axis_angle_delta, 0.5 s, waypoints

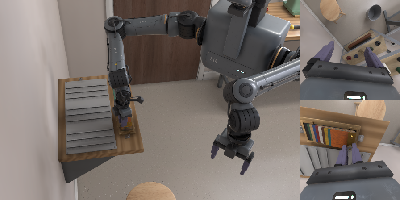R 412 -345 64, 0 0 -100, 45 89 0, 17. L 584 220 412, 0 0 -100, 0 100 0, 94. Base. Camera 1282 328 1331, -60 -37 -71, -56 83 5

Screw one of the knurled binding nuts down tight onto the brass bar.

right position: 0.0 0.0 0.0; rotation: 0.00 0.00 -1.00 0.2; gripper: 3.2
left position: 0.0 0.0 0.0
base: 0.0 0.0 0.0
